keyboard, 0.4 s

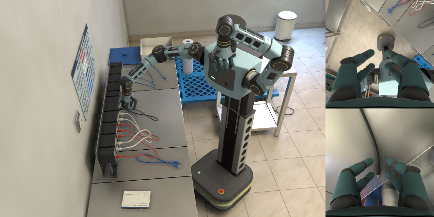R -311 1413 1601, 0 100 0, -69 0 -72, 27, tips 18 -21 131, 19 21 131, -19 21 131, -19 -21 131. L 231 826 1181, 0 100 0, -65 0 76, 22, tips 19 19 131, 19 -19 131, -19 -19 131, -19 19 132. Base. Camera 2325, -4 67 75, 100 6 0

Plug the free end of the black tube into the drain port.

R> d1 f15 w3 e3
